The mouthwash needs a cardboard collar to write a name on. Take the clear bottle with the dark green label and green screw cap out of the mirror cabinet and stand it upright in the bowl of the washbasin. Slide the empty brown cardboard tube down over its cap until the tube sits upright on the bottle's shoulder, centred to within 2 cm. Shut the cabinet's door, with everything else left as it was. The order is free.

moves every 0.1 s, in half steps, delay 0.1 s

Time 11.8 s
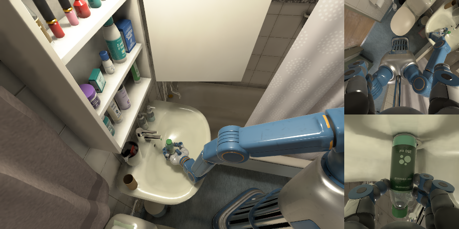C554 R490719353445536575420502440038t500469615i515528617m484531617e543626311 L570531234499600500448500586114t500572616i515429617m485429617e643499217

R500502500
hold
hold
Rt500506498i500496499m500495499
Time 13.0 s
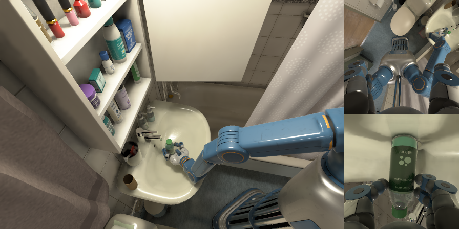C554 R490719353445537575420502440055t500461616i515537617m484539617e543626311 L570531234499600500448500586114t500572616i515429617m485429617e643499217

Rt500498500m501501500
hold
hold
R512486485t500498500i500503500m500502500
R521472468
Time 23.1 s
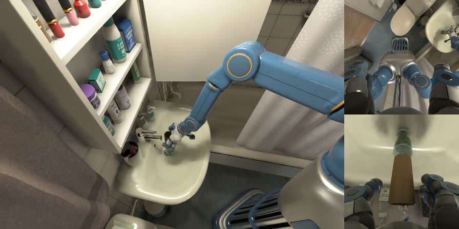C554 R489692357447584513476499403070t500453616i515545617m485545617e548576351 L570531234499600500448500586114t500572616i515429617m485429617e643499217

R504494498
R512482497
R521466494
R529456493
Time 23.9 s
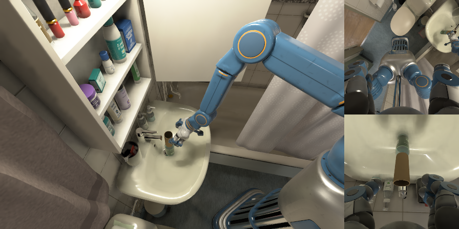C554 R500677354447584513476500403070t500453616i515545617m485545617e554559353 L570531234499600500448500586114t500572616i515429617m485429617e643498217

R527472493e516470504
R515486496e508484501
Re502498500
hold
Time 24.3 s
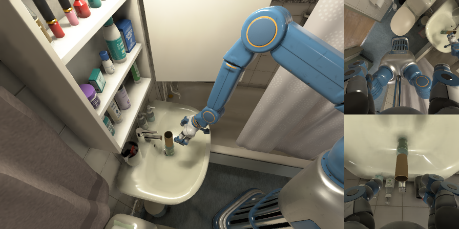C554 R504674353447584513476500403070t500453616i515545617m485545617e556555354 L570531234499600500448500586114t500572616i515429617m485429617e643498217

hold
R520484502502506500500
R544468505504512504500
R563452509503518506500e535456510
R577442512503522508500
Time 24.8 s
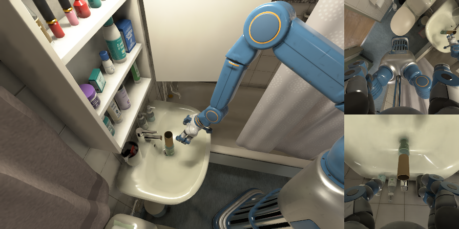C554 R510669354446582517470501405070t500453616i515545617m485545617e560548354 L570531234499600500448500586114t500572616i515429617m485429617e643498217

R585442515505520509500
R588448519505514509500
R591458532509504509500
R592468542511492509500e565480529
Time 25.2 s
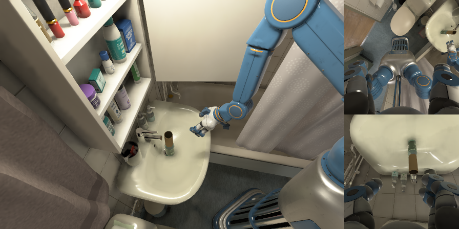C554 R531656359443577528459503409070t500453616i515545617m485545617e570538356 L570531234499600500448500586114t500572616i515429617m485429617e643498217

R591480550513482509500e572494540
R589490556515474510500
R578500557515468510500
R571506554513468507500
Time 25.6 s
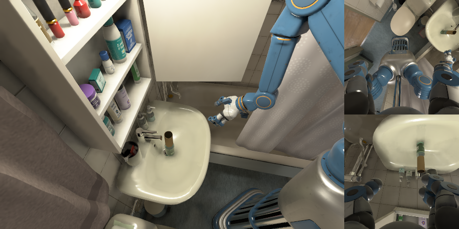C554 R548653369434571526472509404070t500453616i515545617m485545617e585538365 L570531234499600500448500586114t500572616i515429617m485429617e643498217

R565508551514468505500
R563506551514466505500
R561500553515466506500e530518517
R559490550514468505500e511514509
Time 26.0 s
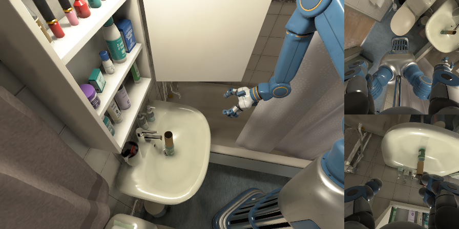C554 R562654380426566516496519402070t500453616i515545617m485545617e595542370 L570531234499600500448500586114t500572616i515429617m485429617e643499217

R546468543512472505500e502496498
R531448533510476503500
R512436521506486501500
R499428512502494500500
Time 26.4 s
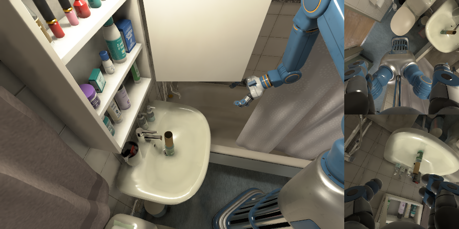C554 R571646389422563506515527405070t500453616i515545617m485545617e596538367 L570531234499600500448500586114t500572616i515429617m485429617e642499217

R491426507
R489428505
R490438503
R492454503
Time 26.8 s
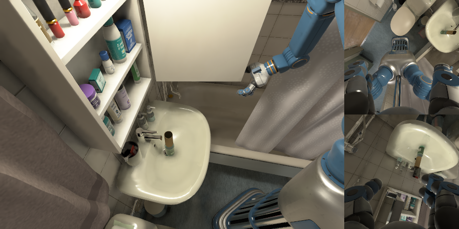C554 R569629390422562505516527405070t500453616i515545617m485545617e595526358 L570531234499600500448500586114t500572616i515429617m485429617e643499217

R496476502
hold
hold
hold
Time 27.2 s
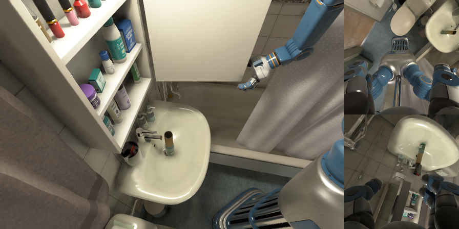C554 R568626391422562505516527405070t500453616i515545617m485545617e595524356 L570531234499600500448500586114t500572616i515429617m485429617e643499217

R500498500
hold
hold
hold
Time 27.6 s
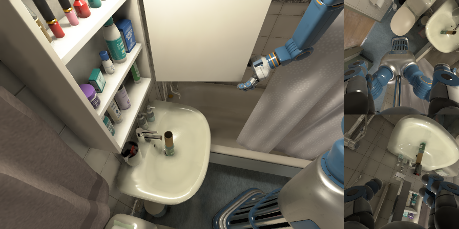C554 R568626391422562505516527405070t500453616i515545617m485545617e595523356 L570531234499600500448500586114t500572616i515429617m485429617e642499217

hold
hold
R498496478500494502500
R499492456500490504500
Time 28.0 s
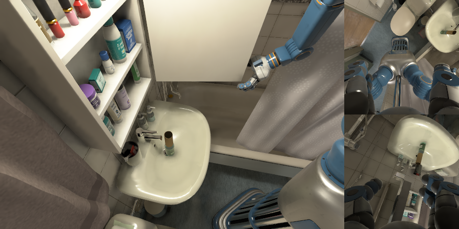C554 R568626389422562503517527405070t500453616i515545617m485545617e595523356 L570531234499600500448500586114t500572616i515429617m485429617e642499217

R498490445497488506500
R498492441497486506500
R495494435497478508500
R491496431495472508500
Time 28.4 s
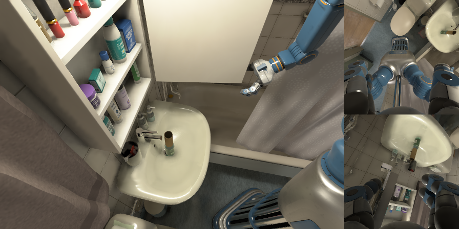C554 R568624378419559495525527407071t500452616i515545617m485545617e595521354 L570531234499600500448500586114t500572616i515429617m485429617e643499217

R488498424493468509500
R483498418491466511500
R475496411489466511500
R466496408489466509500
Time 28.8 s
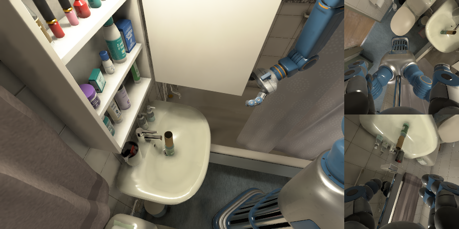C554 R565624361419552473545525414070t500452616i515545617m485545617e593522354 L570531234499600500448500586114t500572616i515429617m485429617e643499217

R456496407489468507500
R449498410489474507500
R441498415489478507500e478504498
R434496421489482505500
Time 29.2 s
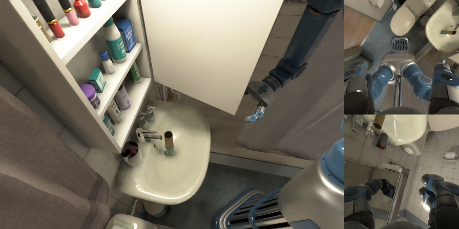C554 R553623339425544450562521425070t500452616i515545617m485545617e588523353 L570531234499600500448500586114t500572616i515429617m485429617e643499217

R427496426490488503500
R423496431490492503500
R418496437490496501500
R416496441490500501500
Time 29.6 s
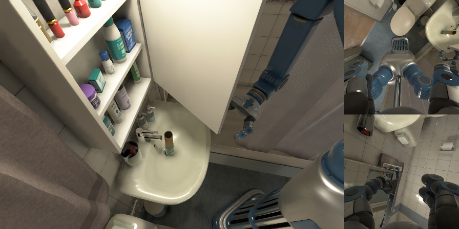C554 R538622325428538442567517428070t500453616i515545617m485545617e581525351 L570531234499600500448500586114t500572616i515429617m485429617e643498217

R413494447492504501500
R411494452492508501500
R406496458492512499500
R404496462492516499500e467518490
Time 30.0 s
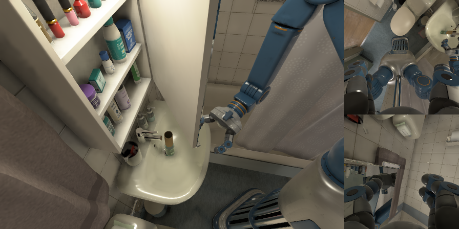C554 R516621312425534443564511424070t500453616i515545617m485545617e572528349 L570531234499600500448500586114t500572616i515429617m485429617e643498217

R401496467494520499500e467518490
R402496476494524499500
R405496482494524499500
R413496487494524499500
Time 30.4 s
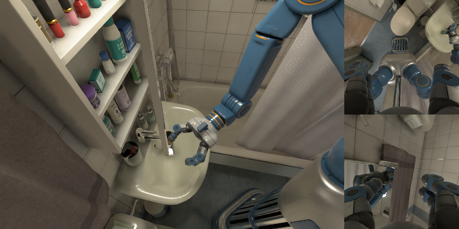C554 R495621306417531453551506414070t500453616i515545617m485545617e564532346 L570531234499600500448500586114t500572616i515429617m485429617e643499217

R428496492496522500500
R444498498498518498500
R452498501498518498500
R452498501498518500500
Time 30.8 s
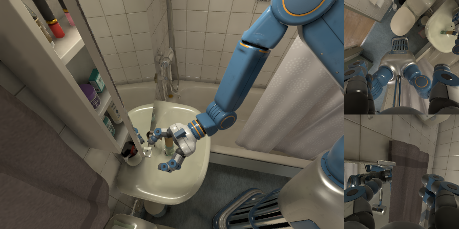C554 R481620304412531464539503408070t500453616i515545617m485545617e559534342 L570531234499600500448500586114t500572616i515429617m485429617e643499217

R449498503498518500500
R452498501498516500500
R456498499498516500500
R462498502498514500500
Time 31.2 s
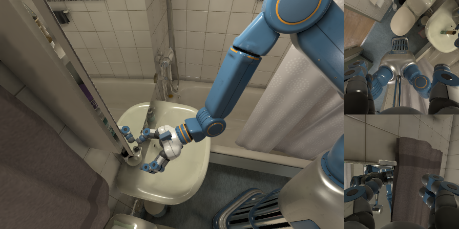C554 R472620304409531473529502404070t500453616i515545617m485545617e554537339 L570531234499600500448500586114t500572616i515429617m485429617e643499217

R478498502
hold
R502498502500502500500
hold
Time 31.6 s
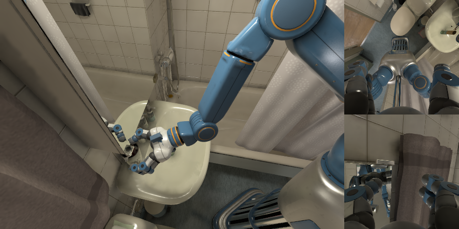C554 R468620304407531478524501403070t500453616i515545617m485545617e553537337 L570531234499600500448500586114t500572616i515429617m485429617e643499217

hold
R522498498500504498500
R546496499500510496500e514480499
R571492497500514496500
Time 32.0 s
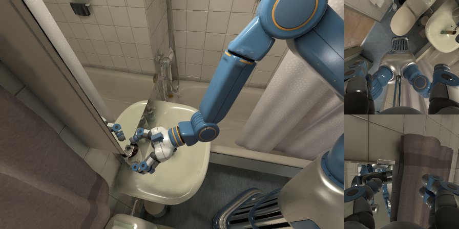C554 R471620304407532480521501402070t500453616i515545617m485545617e554535337 L570531234499600500448500586114t500572616i515429617m485429617e643498217

R587492497501516494500
R589492497499518494500
R583492497499518494500
R565494497501514494500
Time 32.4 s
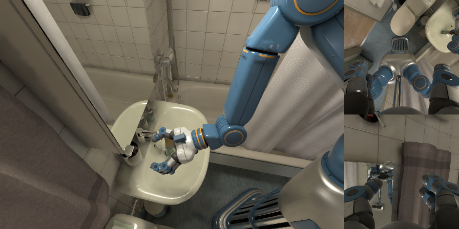C554 R491618303407536493507500400070t500453616i515545617m485545617e559528334 L570531234499600500448500586114t500572616i515429617m485429617e643498217

R544496499500510496500
R522498500
R506500501500502500500
R500500500
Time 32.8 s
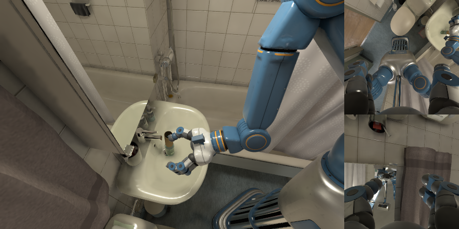C554 R497617303407538497503500400070t500453616i515545617m485545617e560526333 L570531234499600500448500586114t500572616i515429617m485429617e643498217

hold
hold
hold
hold
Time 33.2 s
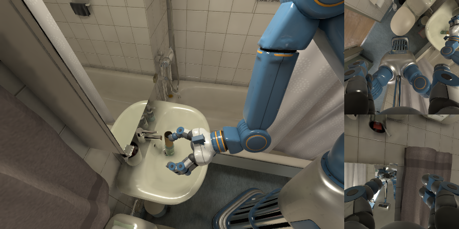C554 R497617303407538498502500400070t500453616i515545617m485545617e560526333 L570531234499600500448500586114t500572616i515429617m485429617e643498217

hold
hold
hold
hold
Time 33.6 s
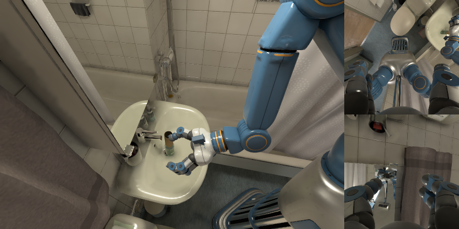C554 R497617303407538498502500400070t500453616i515545617m485545617e560526333 L570531234499600500448500586114t500572616i515429617m485429617e643498217

hold
hold
hold
hold
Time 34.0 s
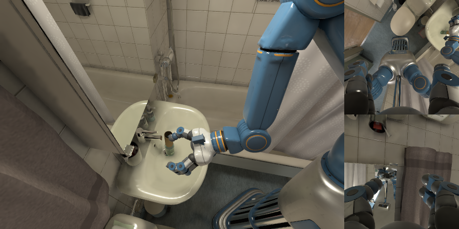C554 R497617303407538498502500400070t500453616i515545617m485545617e560526333 L570531234499600500448500586114t500572616i515429617m485429617e643498217

done
